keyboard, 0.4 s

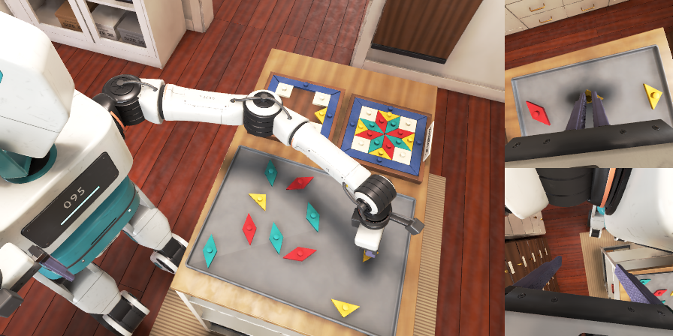R -384 710 123, 0 100 0, 56 0 83, 128. L 304 901 295, 23 97 -11, -41 0 -91, 14. Base. Camera 936, 1 86 50, 100 -1 0

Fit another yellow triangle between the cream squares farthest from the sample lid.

L> a20 r40 w43 x5
